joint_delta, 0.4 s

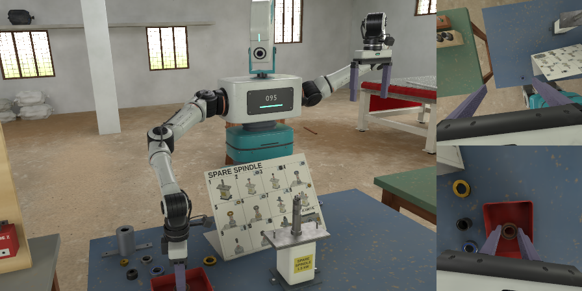R joints 70 49 -88 49 -91 71 -77, 537 -485 26, 0 0 -100, 97 -22 0, 45. L joints 145 58 -104 104 -53 115 -130, 341 300 478, 0 0 -100, 0 -100 0, 128. Torso joints 393. Base. Camera 1352 -633 689, -91 31 -29, 33 94 -4

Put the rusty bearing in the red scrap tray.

R491493501487501489494490 B500500500
